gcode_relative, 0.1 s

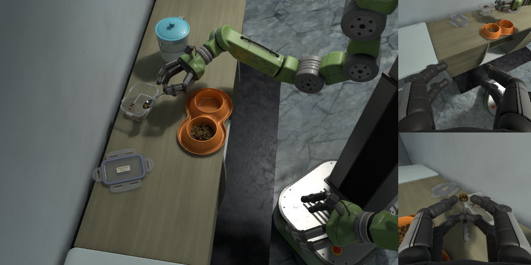R 545 -502 102, 97 6 -25, 7 -100 4, 22, tips 18 -19 146, 18 19 147, -18 6 143, -18 -7 142. L 560 101 227, 25 -68 -69, -94 -34 -1, 64, tips 18 40 147, 18 -40 147, -18 -40 146, -18 40 146. Camera 969 273 1128, -33 -46 -82, -81 59 0

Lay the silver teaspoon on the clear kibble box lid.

T1 G91 G1 X-8.1 Y10.8 Z-0.2 A0.0 B0.1 C3.6 S21.7
T2 G91 G1 X0.0 Y0.0 Z0.0 A0.0 B0.0 C0.0 S64.9
